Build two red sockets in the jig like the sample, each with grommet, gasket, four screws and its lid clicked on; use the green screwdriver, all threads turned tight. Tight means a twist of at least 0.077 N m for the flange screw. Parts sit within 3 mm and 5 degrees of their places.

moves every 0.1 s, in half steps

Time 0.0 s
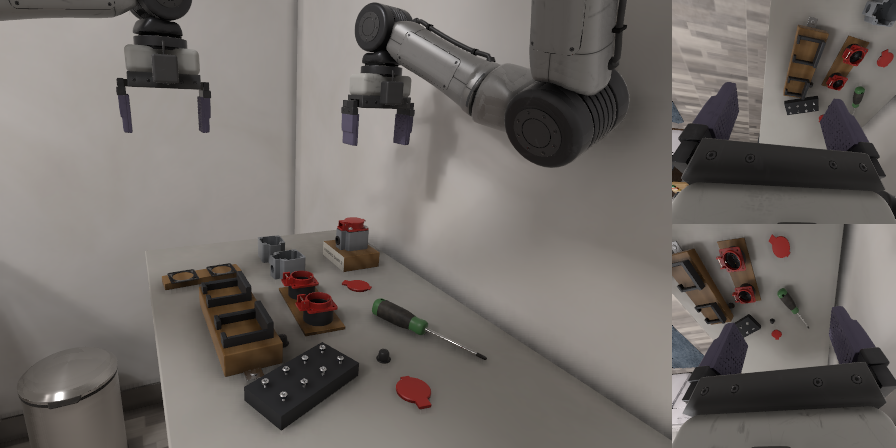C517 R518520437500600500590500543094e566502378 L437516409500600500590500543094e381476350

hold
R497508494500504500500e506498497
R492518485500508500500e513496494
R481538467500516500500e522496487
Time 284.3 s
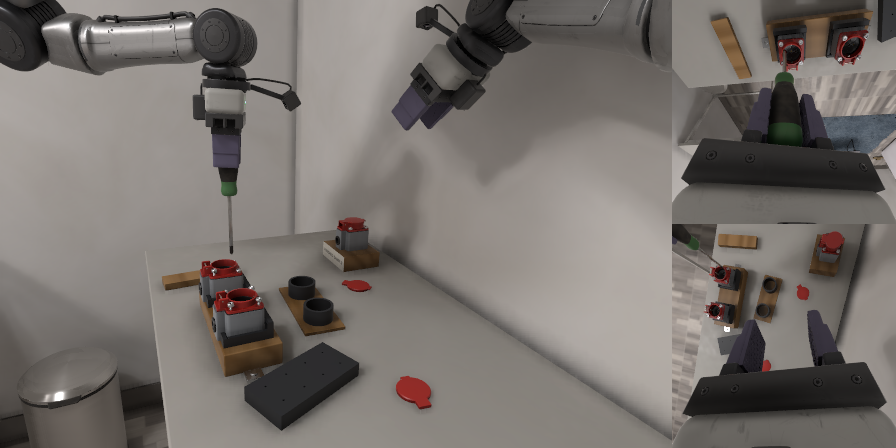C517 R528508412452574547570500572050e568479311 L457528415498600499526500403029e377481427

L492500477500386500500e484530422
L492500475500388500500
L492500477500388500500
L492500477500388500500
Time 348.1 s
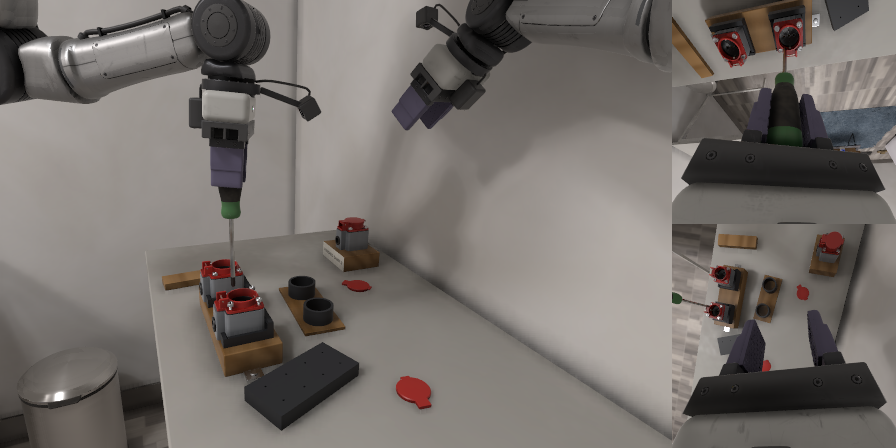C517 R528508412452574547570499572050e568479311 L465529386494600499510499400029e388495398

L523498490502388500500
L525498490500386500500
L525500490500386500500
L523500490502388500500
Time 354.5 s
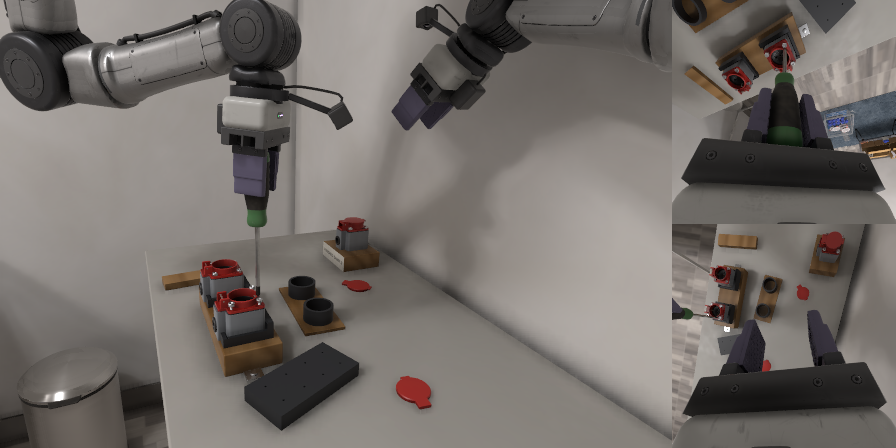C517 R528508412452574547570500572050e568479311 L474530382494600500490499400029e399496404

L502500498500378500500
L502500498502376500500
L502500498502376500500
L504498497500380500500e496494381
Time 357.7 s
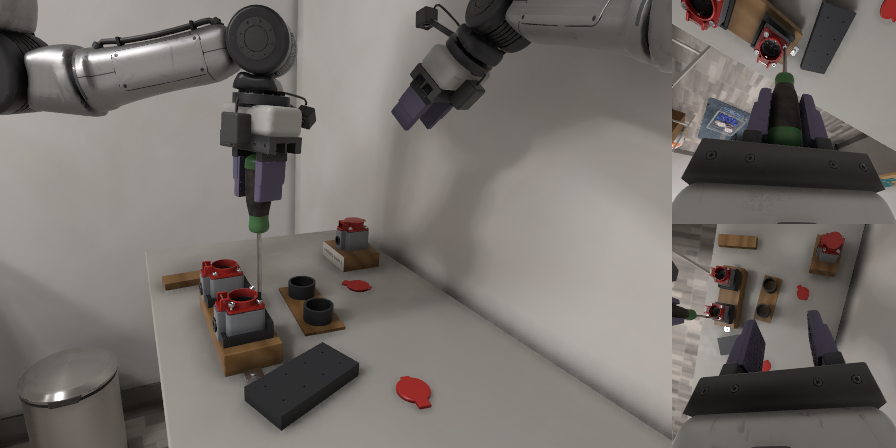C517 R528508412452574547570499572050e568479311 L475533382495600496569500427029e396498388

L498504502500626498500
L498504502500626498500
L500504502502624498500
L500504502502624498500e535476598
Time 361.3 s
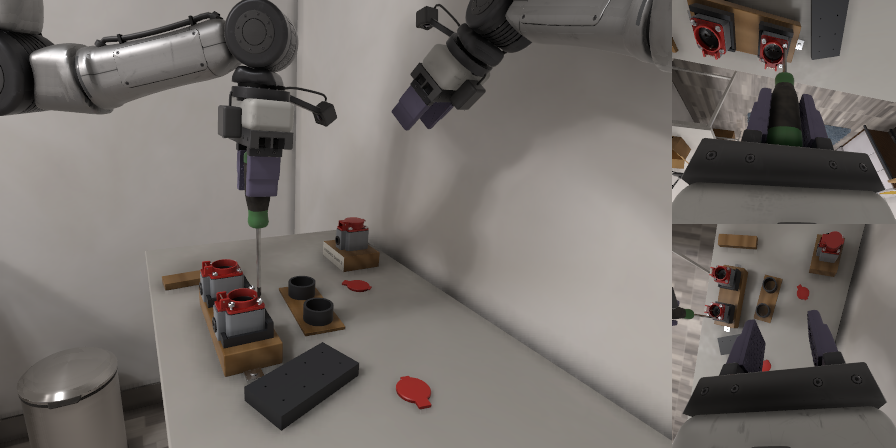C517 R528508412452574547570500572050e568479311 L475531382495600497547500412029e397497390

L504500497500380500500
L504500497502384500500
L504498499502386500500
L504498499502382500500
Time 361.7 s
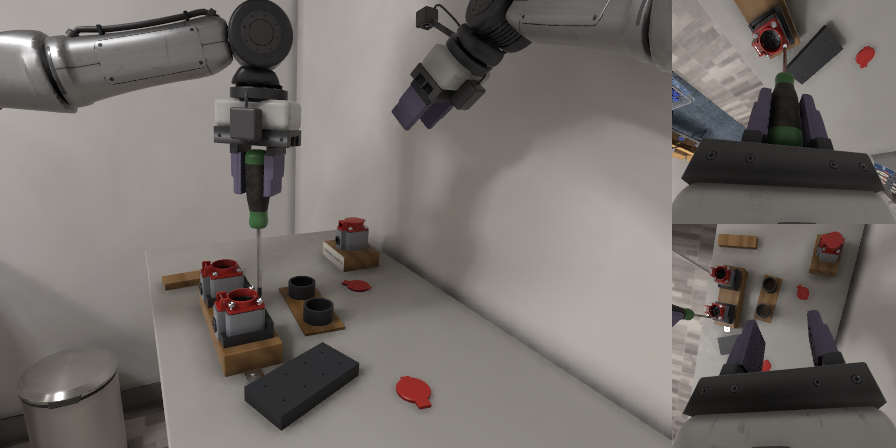C517 R528508412452574547570500572050e568479311 L475531382499600494599500488029e397496367

L504500499500378500500
L504500499500378500500
L504498501502378500500e538458393
L504498501502376500500
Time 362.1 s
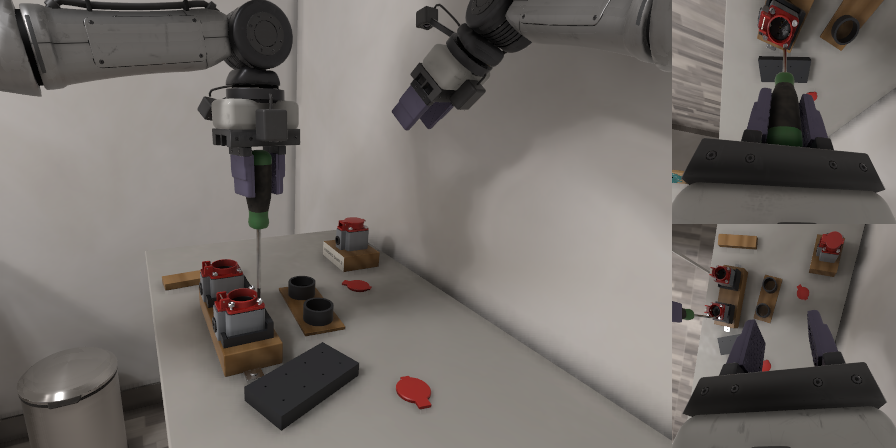C517 R528508412452574547570500572050e568479311 L475531382503600496572501570029e403489344

L505498503502376500500e546454414
L504498501502380500500e529470449
L503498504502396500500e506490483
L501500504502440498500
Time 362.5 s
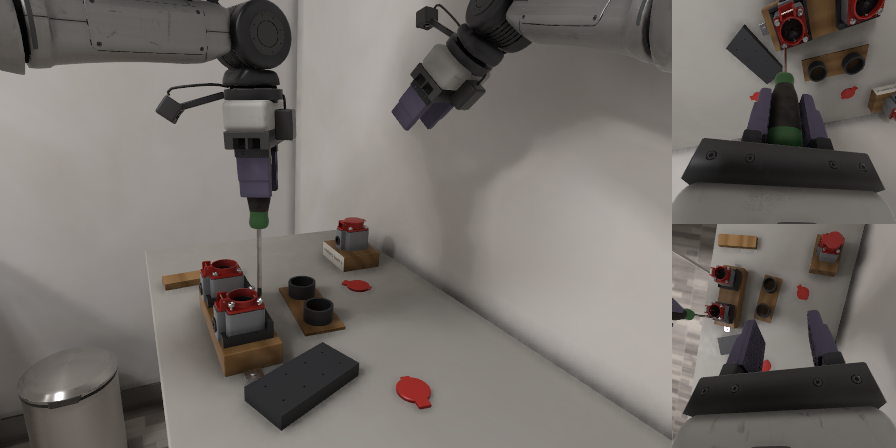C517 R528508412452574547570500572050e568479311 L476531382505600500500500600029e409482332

L502500502500480498500
hold
L502498500500500500500
hold
hold
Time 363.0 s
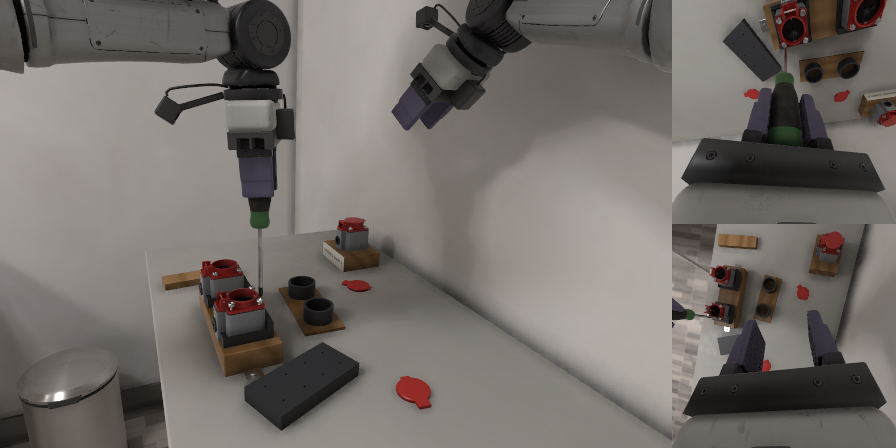C517 R528508412452574547570499572050e568479311 L476531382506600500497500600029e409482331

L500508498500504500500e493506509
L498516498500516500500e485512520
L498514498500556500500e469528549
L502506500500596500500e455542580
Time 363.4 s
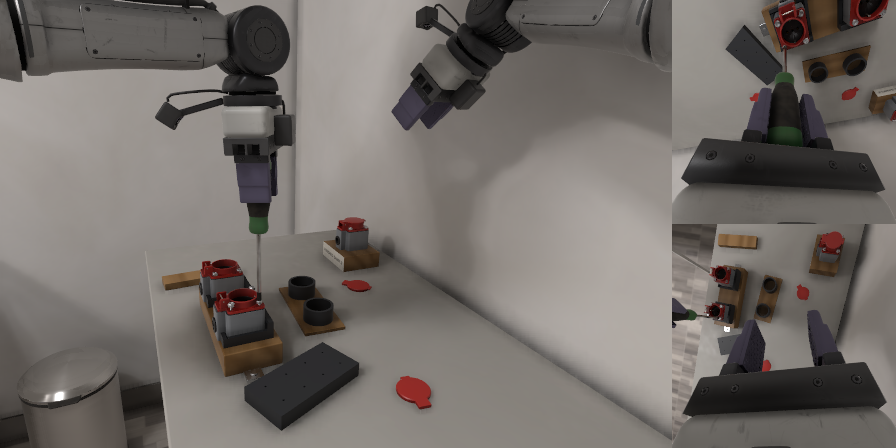C517 R528508412452574547570499572050e568479311 L476533382505600499514500599029e406485336

L500504498500620500500
L498504498500626498500e454544610
L498504498500626498500
L498504500500626500500e473530617
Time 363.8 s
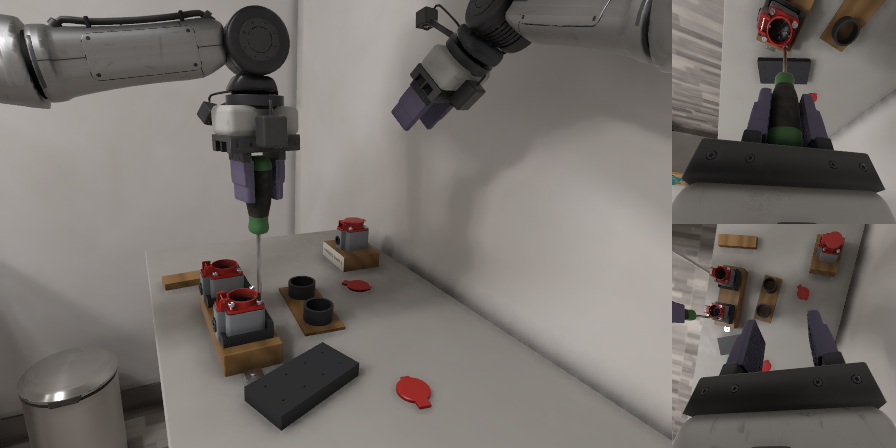C517 R528508412452574547570500572050e568479311 L475533381503600495585500553029e397493357

L498504500500626500500
L498504500500624498500e489516617
L498504500500624498500
L498504502500626498500
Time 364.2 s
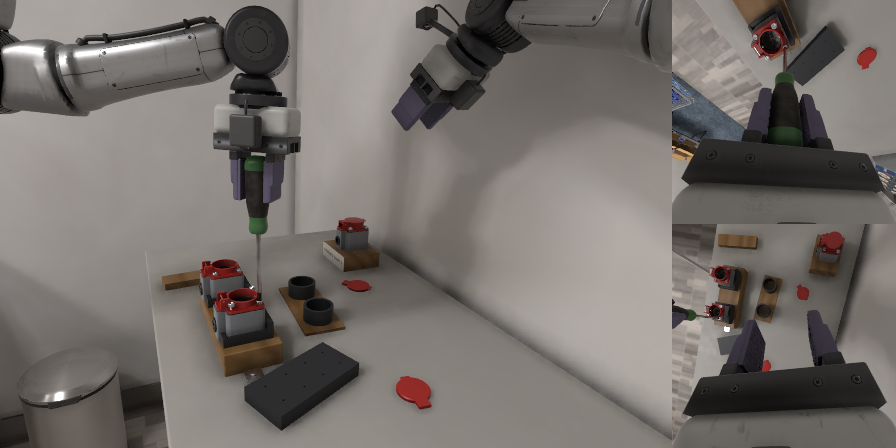C517 R528508412452574547570499572050e568479311 L475533381498600495594500467029e395497381

L498504502500626500500
L498504502500626498500e519494610
L500504502500626498500
L500504502500626498500
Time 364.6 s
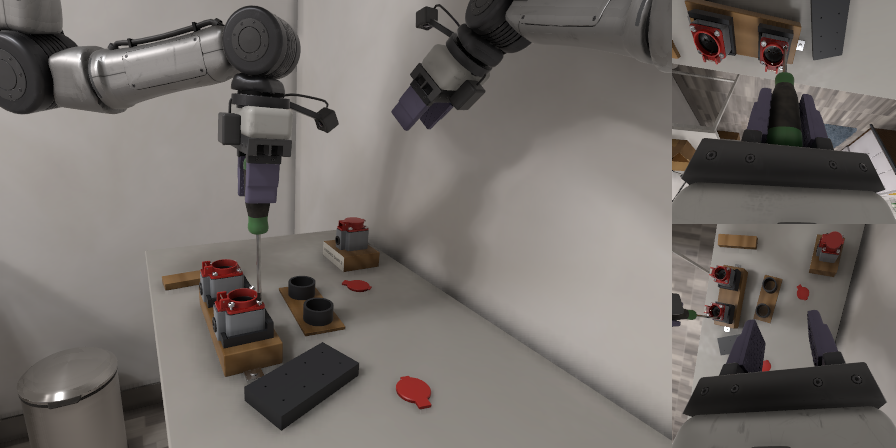C517 R528508412452574547570499572050e568479311 L475533382495600497543500410029e398496403

L500504502500626500500
L500504502500624498500
L500504502500624498500e544468592
L502504502500626498500
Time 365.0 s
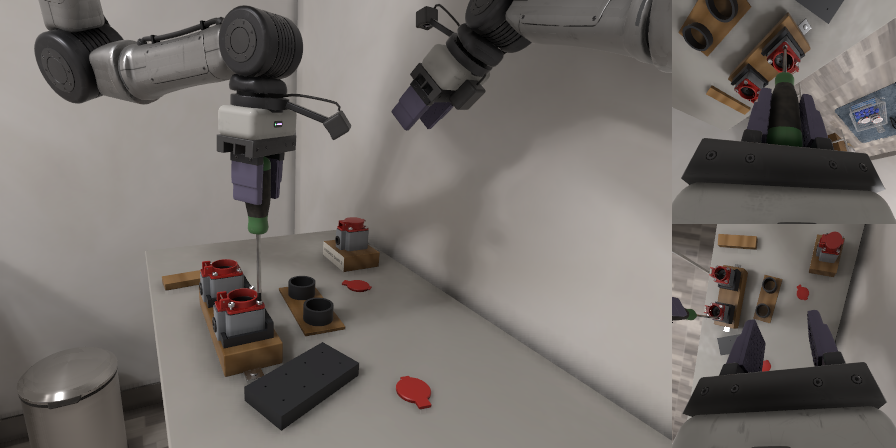C517 R528508412452574547570499572050e568479311 L475533382495600502457500410029e406491422

L502504502500626500500
L502504500500626500500
L502504500500626500500
L502504500500626500500
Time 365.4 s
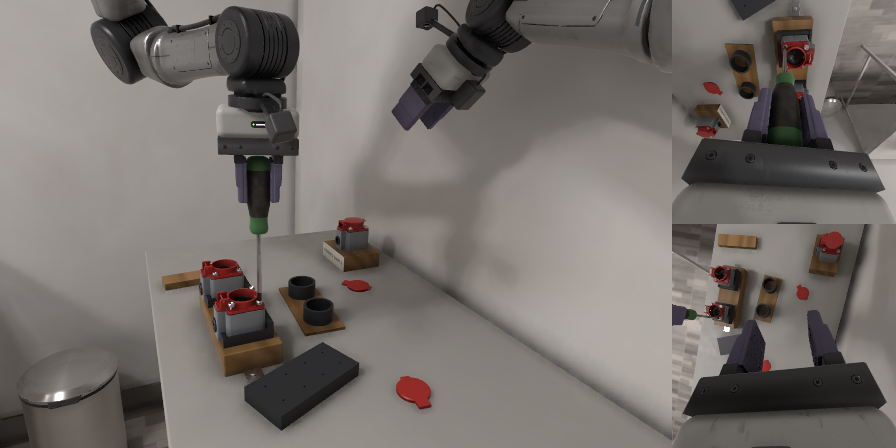C517 R528508412453574547570499572050e568479311 L475533383498600505402500478029e418482438

L502504500500626498500
L502504498500626498500
L502504498500626500500
L502504498502626500500
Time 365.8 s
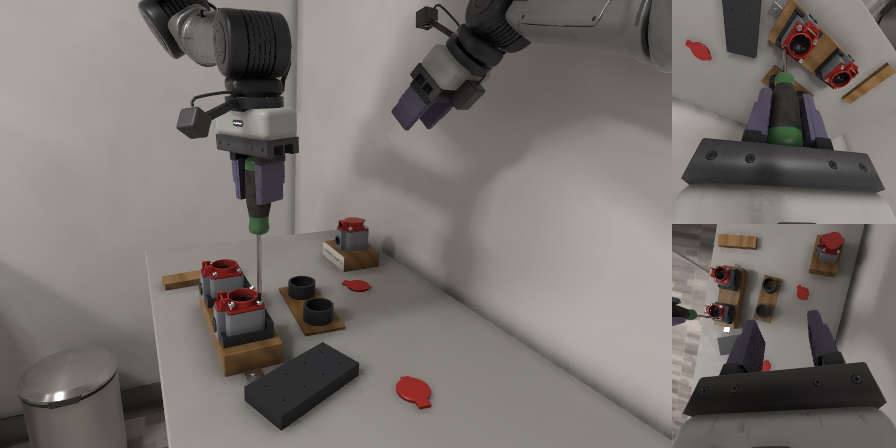C517 R528508412452574547570499572050e568479311 L476533382504600503430500571029e433470449

L501504496500626500500
L500504498500616500500
L500498498500570500500
L500490498500516498500e492502501
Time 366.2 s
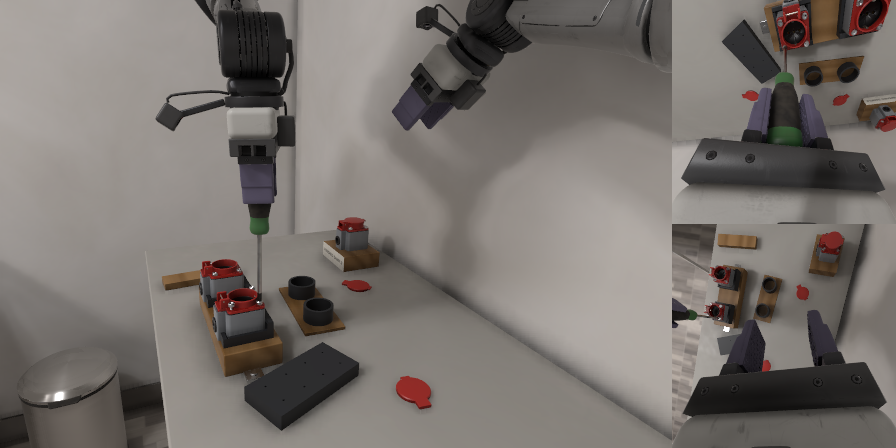C517 R528508412453574547570499572050e568479311 L476533382505600500497500600029e448457454

L500486498500452498500e415564485
L498490502500404500500e386590469
L496498503500380502500e398584455
L500498502502376500500
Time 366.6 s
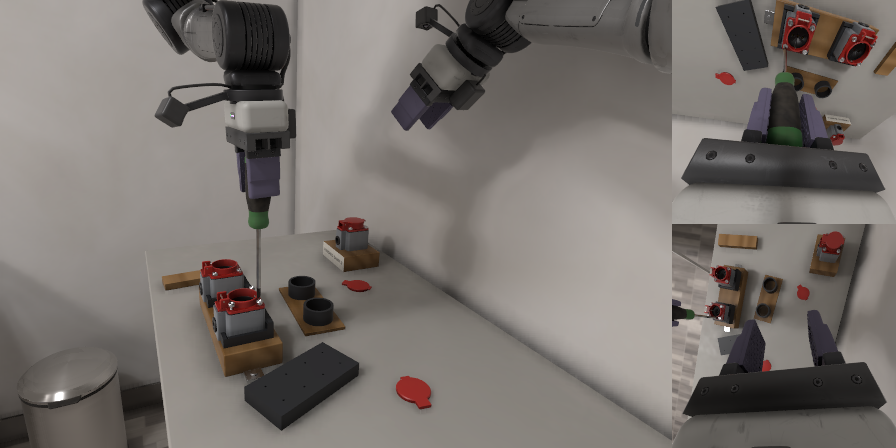C517 R528508412452574547570500572050e568479311 L476531382504600502444500583029e430472449

L498500502502378500500
L496502501502380500500e442548448
L498500500500380500500
L500500500500378500500
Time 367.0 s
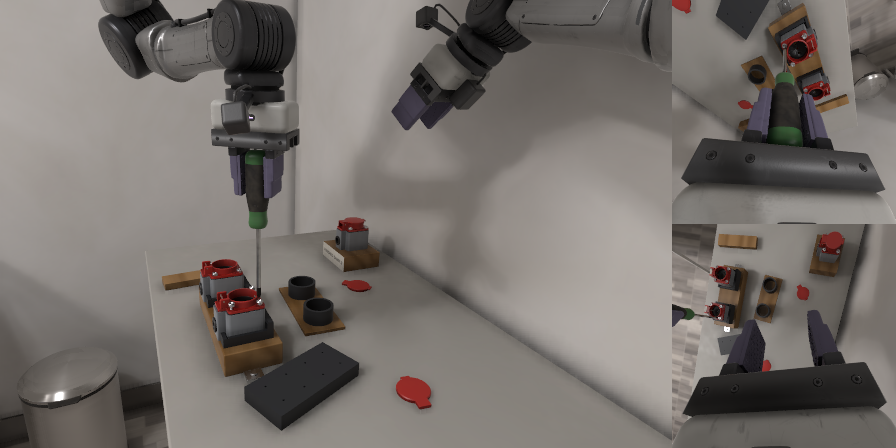C517 R528508412452574547570499572050e568479311 L475531383500600505400500510029e417483437

L498500498500376500500
L498500498502376500500
L498500498502378500500
L498500498500378500500
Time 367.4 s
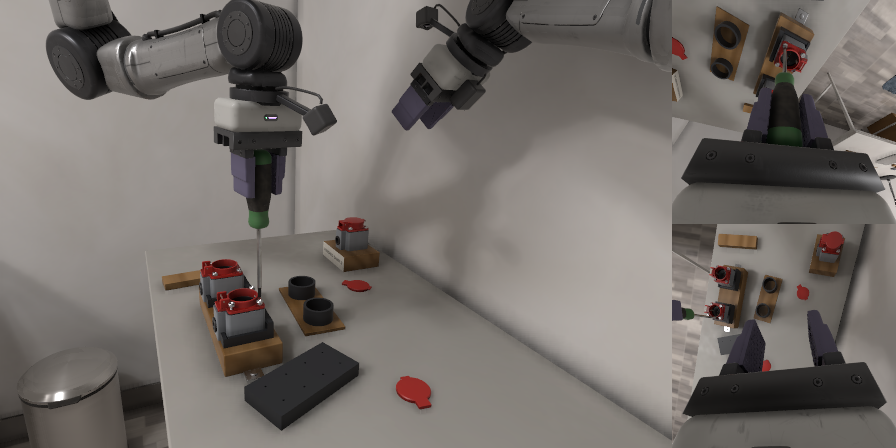C517 R528508412452574547570500572050e568479311 L475531382496600504423500436029e406492420

L498500498500376500500e463526415
L500500498500376500500
L501500496502378500500
L501500496502378500500
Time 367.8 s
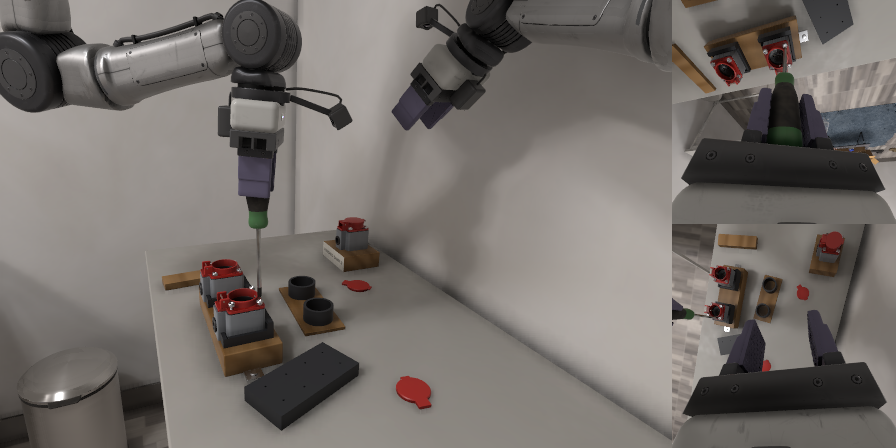C517 R528508412452574547570500572050e568479311 L475531382494600499513500401029e398496401

L502500498500378500500
L502500498500376498500
L504500497502380500500
L504500497502384500500
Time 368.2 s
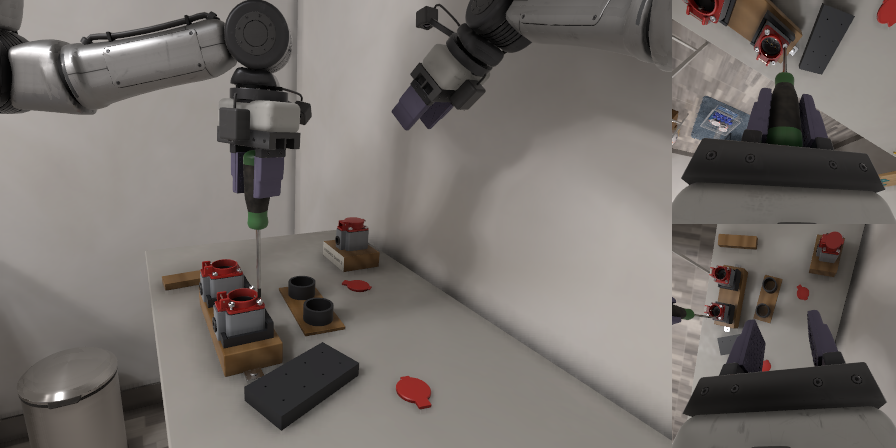C517 R528508412452574547570500572050e568479311 L475531381497600495585500447029e395497378

L504498499500386500500
L502498500500382500500
L504500499502378500500
L506500499502376500500
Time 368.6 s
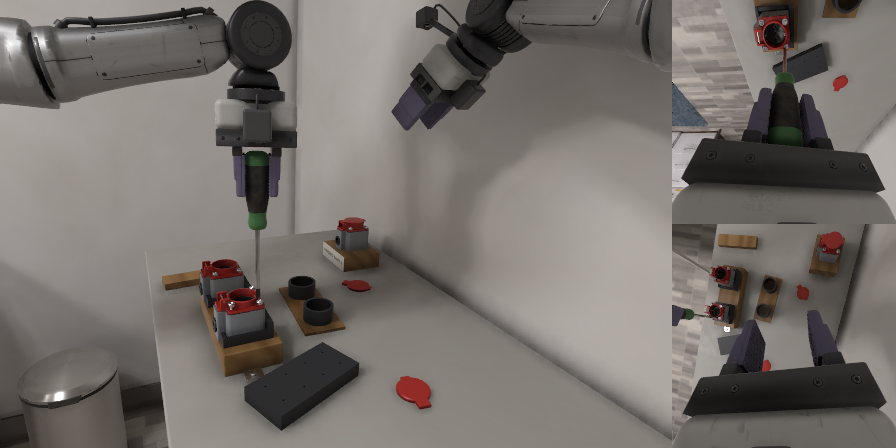C517 R528508412452574547570500572050e568479311 L475531381501600494595501530029e399493354

L506498501502376498500e539460395
L505496503502378498500
L503498504502380500500e544456418
L502498502500382500500e529470451
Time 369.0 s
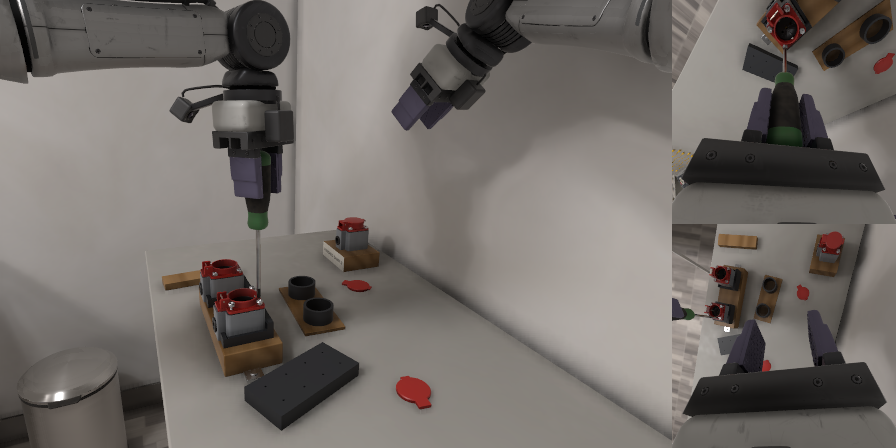C517 R528508412452574547570500572050e568479311 L475531382505600497546500589029e408483334

L502498502500412500500e509488482
L502498502500458500500
L502500500
L502500500
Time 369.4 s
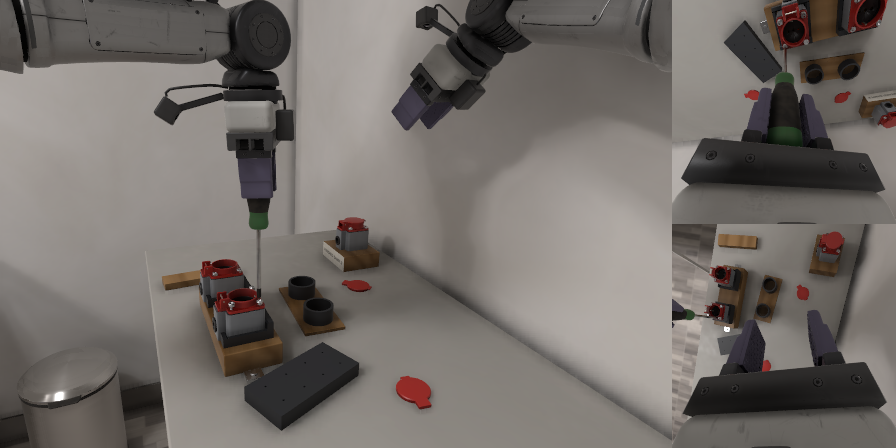C517 R528508412452574547570499572050e568479311 L476531382505600500497500600029e409482331

hold
L500504500500502500500
L502514500500506500500
L502516500500538498500e475522534
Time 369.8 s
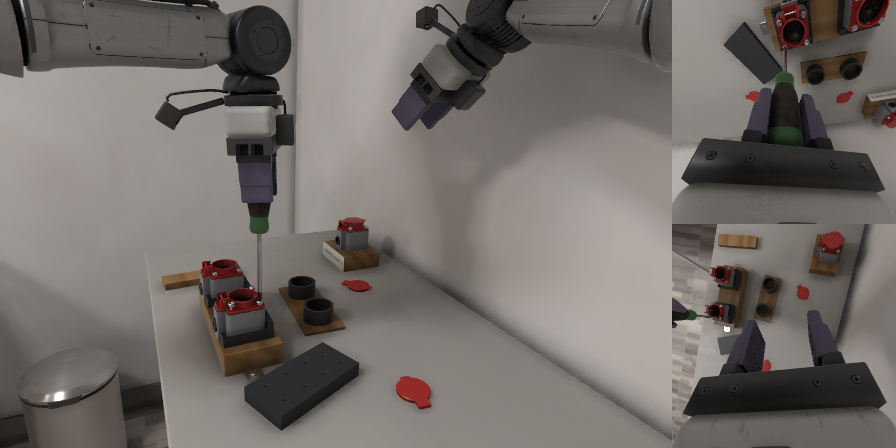C517 R528508412452574547570500572050e568479311 L476533382505600500502500600029e409482332

L500508500500582498500e454540572
L500504498500614498500e446548597
L500504498502624498500
L500504498502626498500e460540611
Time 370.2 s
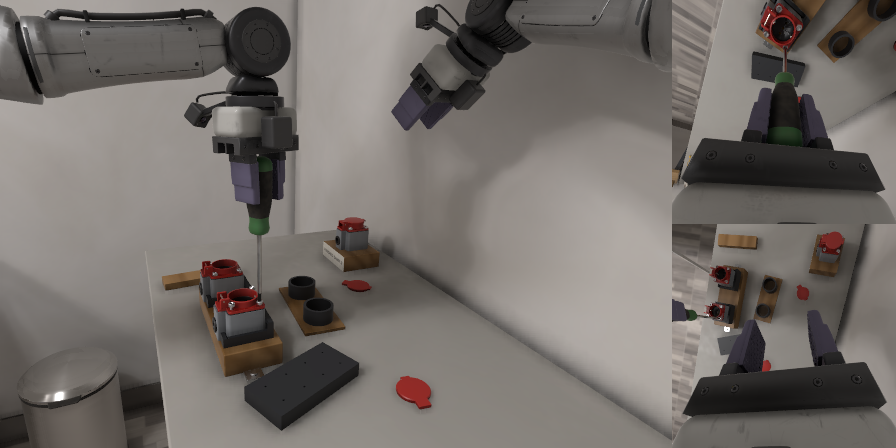C517 R528508412452574547570499572050e568479311 L476533381504600496573500569029e400491349

L498504500500626498500
L498504500500626498500e478526619
L498504500500626498500
L498504500500626498500
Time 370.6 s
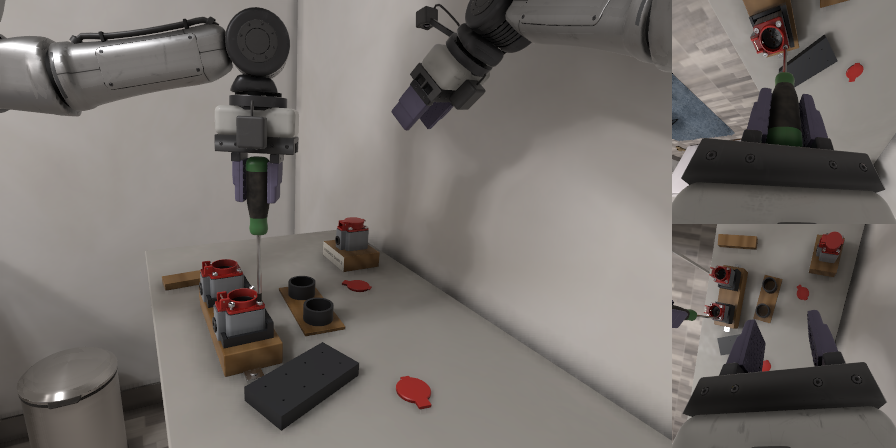C517 R528508412452574547570499572050e568479311 L475533381499600494599500486029e395496372

L498504500500626498500e501508613
L498504500500624498500
L498504502500626498500
L498504502500626498500
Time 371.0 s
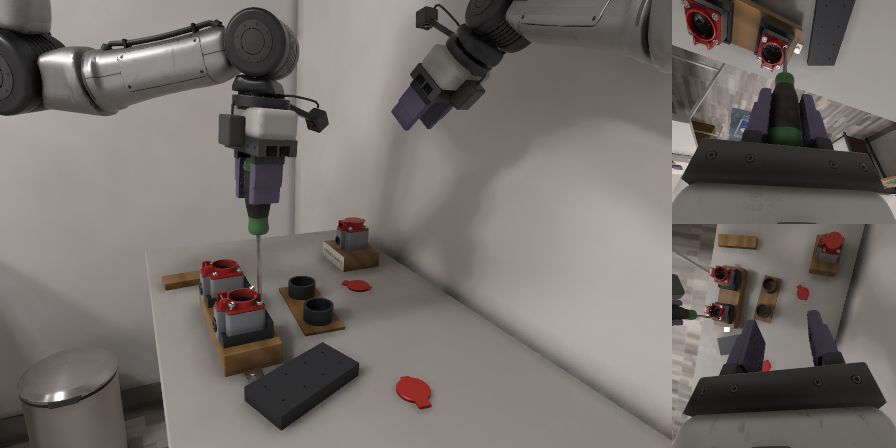C517 R528508412452574547570499572050e568479311 L475533382495600497551500414029e397497395

L500504502500626498500e526484605
L500504502500624498500
L500504502500626498500
L500504502500626498500
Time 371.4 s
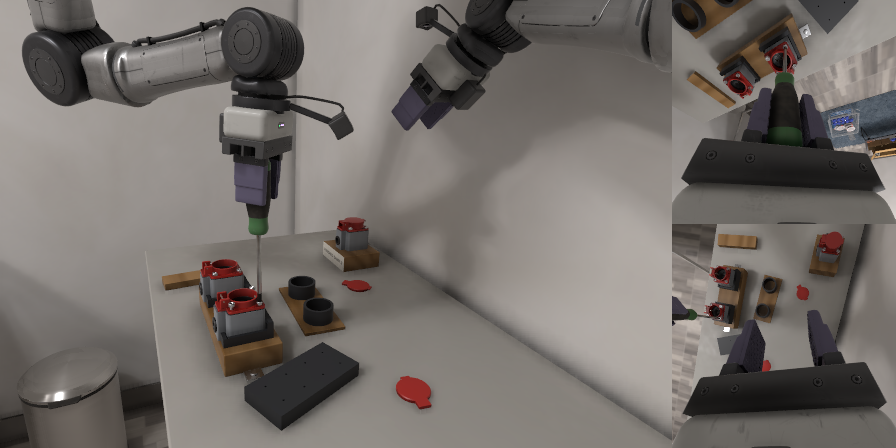C517 R528508412453574547570499572050e568479311 L475533382494600501475499403029e403493415

L502504502500626500500
L502504502500626500500e553462585
L502504500500626498500
L502504500500626498500
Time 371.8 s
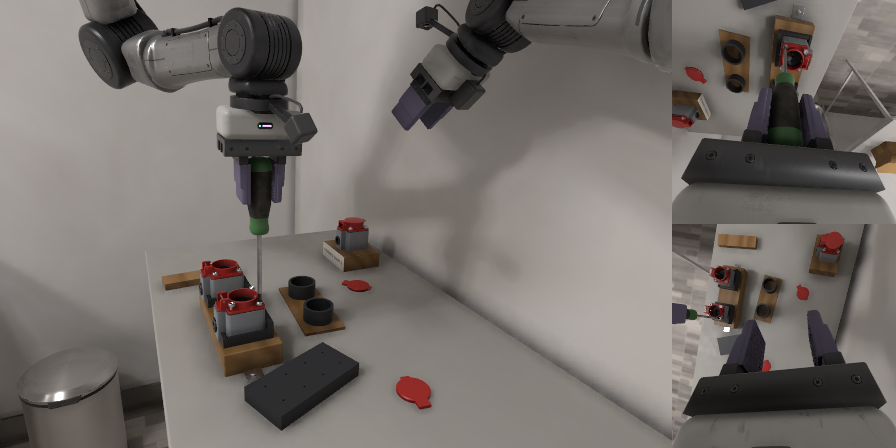C517 R528508412452574547570499572050e568479311 L475533383498600505405499469029e413486432

L502504500502626498500
L502504500502626500500
L502504500500626500500
L502504498500626500500
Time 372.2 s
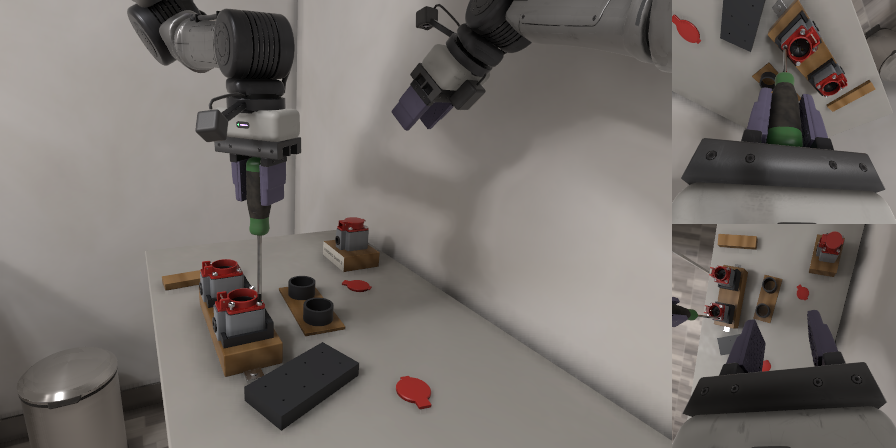C517 R528508412453574547570499572050e568479311 L476533383503600504417500555029e427475445

L502504498502626498500
L502504498502626498500
L502504498500624500500
L500500498500592500500
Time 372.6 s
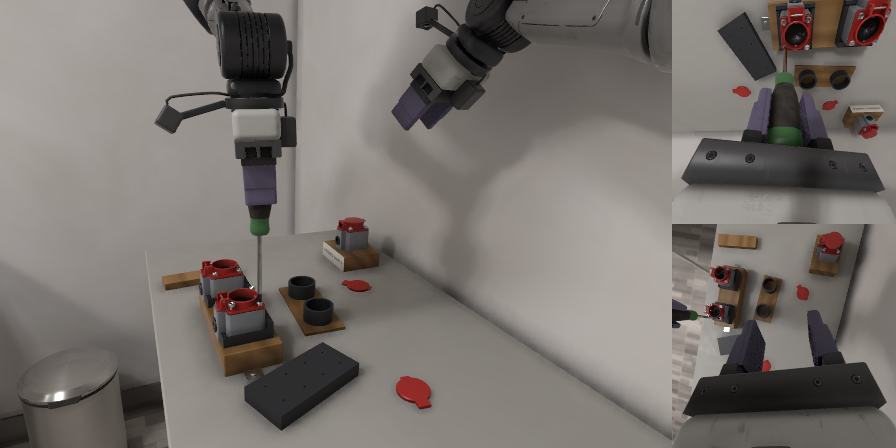C517 R528508413453574547570499572050e568479311 L476533382505600500489500599029e444461453

L500494500502540498500e521480507
L500488500502476498500e440544493
L500488500500420500500e391584474
L496494501500386500500e391586460
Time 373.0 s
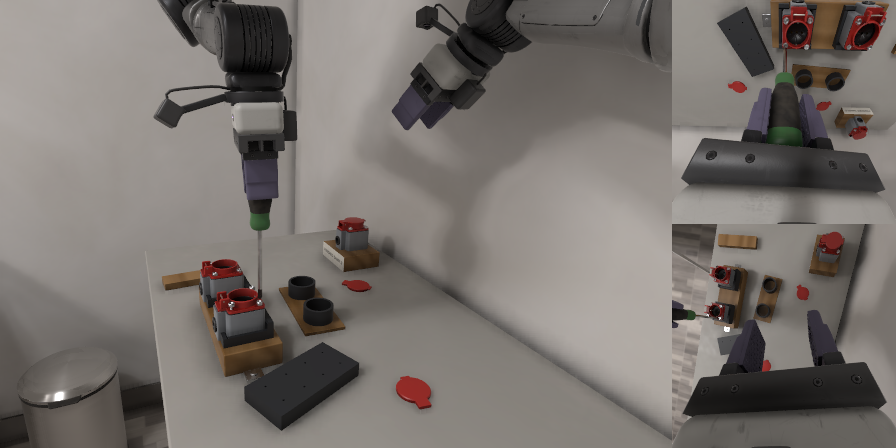C517 R528508412452574547570500572050e568479311 L476532382505600502462500593029e437466452

L498498502502376500500
L499500504502376500500
L496500503500380500500
L496500501500380500500e445546446
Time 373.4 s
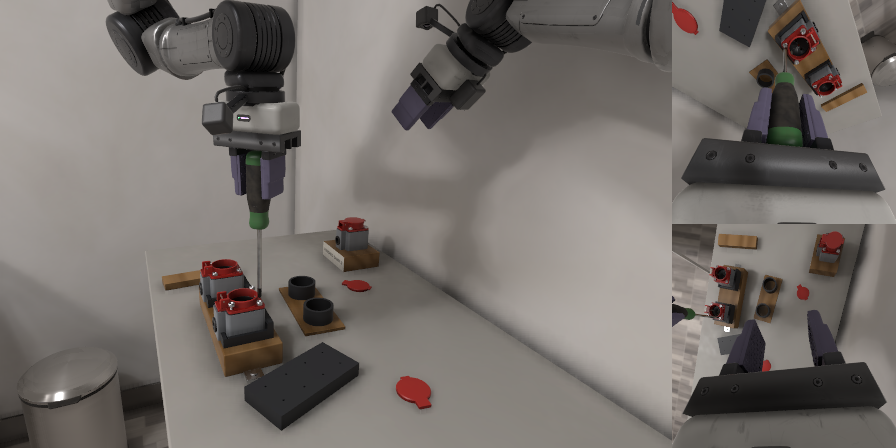C517 R528508412452574547570500572050e568479311 L475531383501600505404500529029e420480441

L498500498500378500500
L500500498500378500500
L496500499500378500500
L498500500502376500500
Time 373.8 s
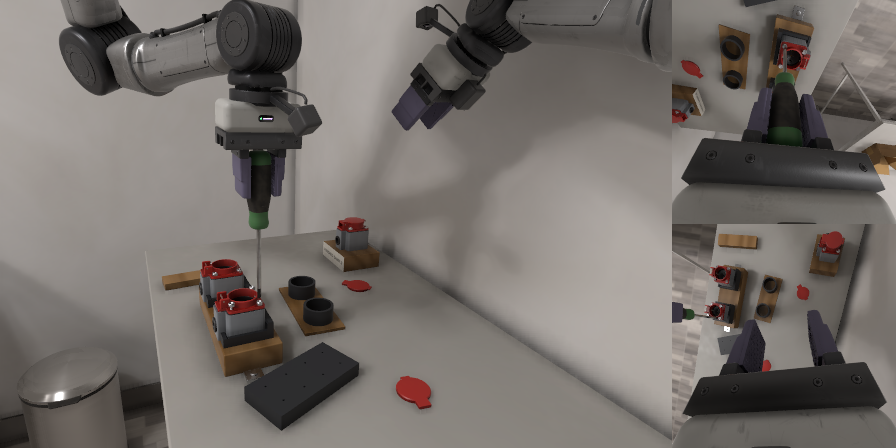C517 R528508412452574547570500572050e568479311 L475531382497600504411499454029e409489427

L498502498502376500500
L499502496500376500500
L498500498500378500500
L500500498500378500500
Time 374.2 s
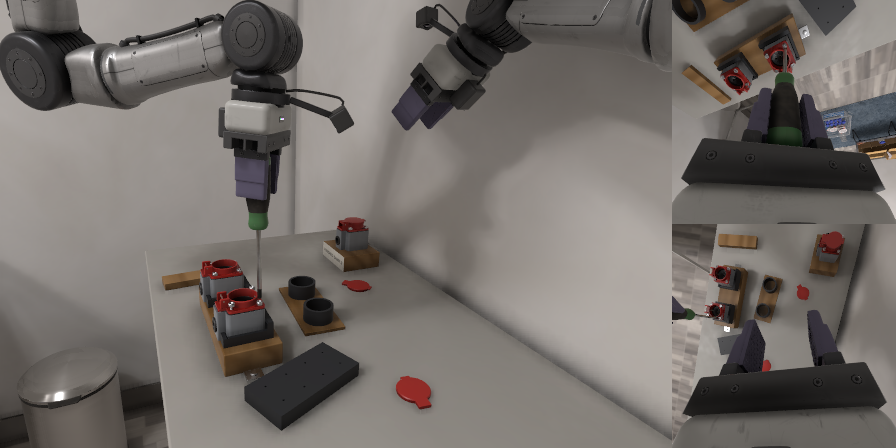C517 R528508412452574547570500572050e568479311 L475532382494600500482499402029e400495408

L501500496502376500500e476514407
L501500496502376500500
L502498498500378500500
L504498497500380500500e492500382
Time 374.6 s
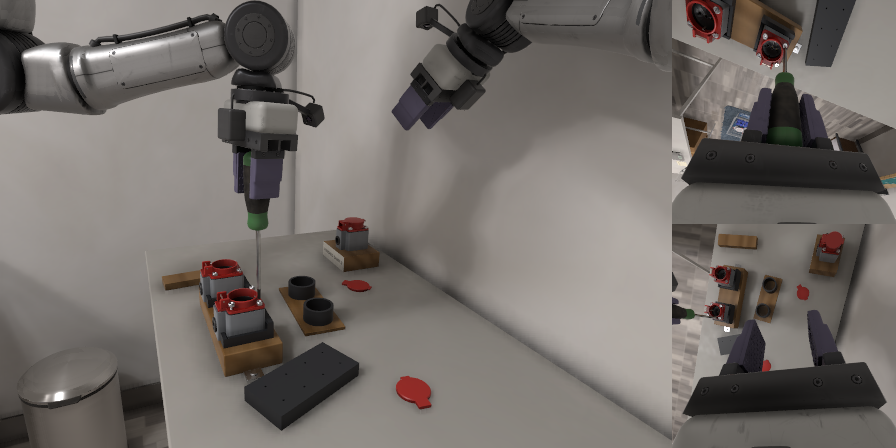C517 R528508412452574547570500572050e568479311 L475532382496600496565500424029e396497387

L504500497500384500500
L504500497502384500500
L504500499502382500500
L504498499502378500500
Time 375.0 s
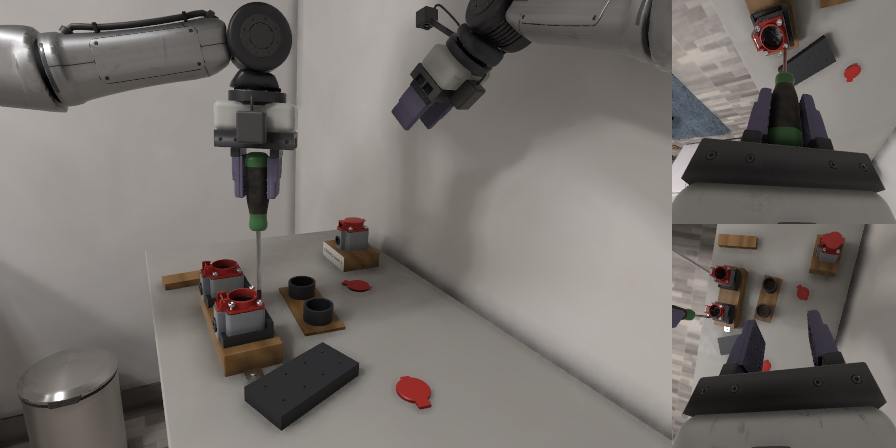C517 R528508412452574547570500572050e568479311 L475532381500600494599500511029e397495362

L504498501500378500500e528468391
L504498501500378500500
L507498503502376500500e545454398
L504498501502378500500e547452408
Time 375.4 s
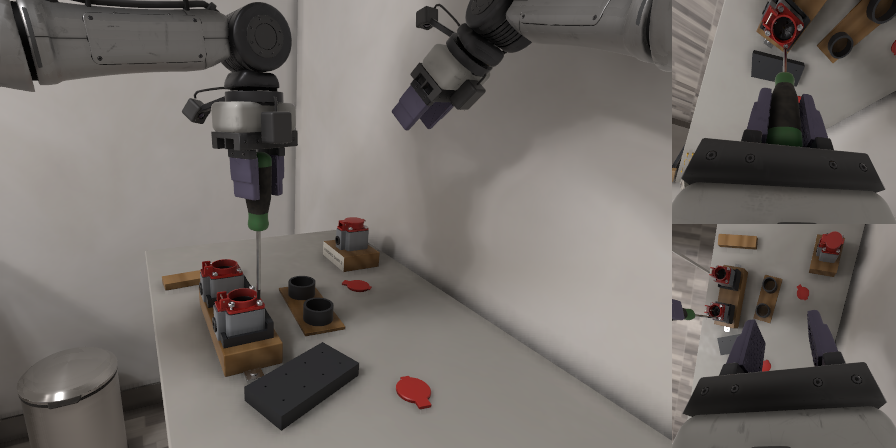C517 R528508412452574547570500572050e568479311 L475532382504600496554501584029e405487340

L502498502502380500500e533466438
L502498502502396500500e516482469
L503498504502440500500
L502500502500480498500
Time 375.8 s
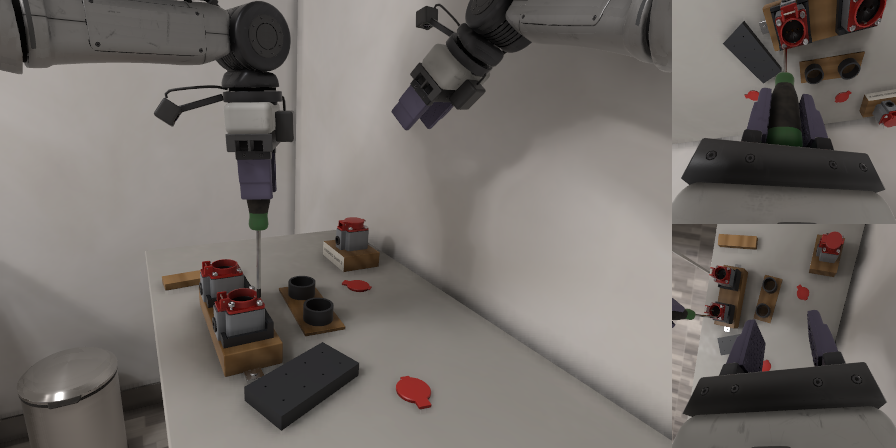C517 R528508412452574547570500572050e568479311 L476532382505600500498500600029e409482331

L502500500
L502500500500500500500
hold
L500498500
